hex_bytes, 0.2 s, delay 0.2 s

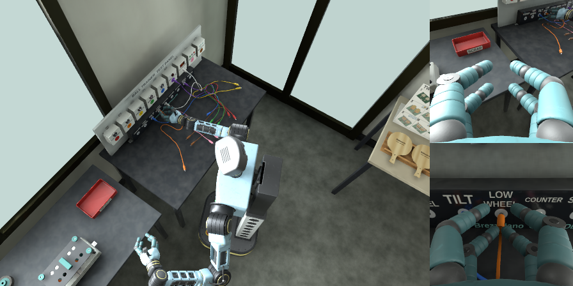R -292 1665 1072, -82 22 53, 54 0 84, 26, tips 19 -23 131, 19 20 131, -19 7 131, -19 -10 132. L -295 1477 229, -42 42 80, 88 0 47, 22, tips 19 19 131, 19 -19 131, -19 -19 131, -19 19 131. Base. Camera 1731, 2 89 45, 100 -3 0

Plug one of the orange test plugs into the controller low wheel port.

80F807837800800800C3D8008008008008008008008008008008008007FE8027FB800800800CCE800800800800800800800800800800800800800800800
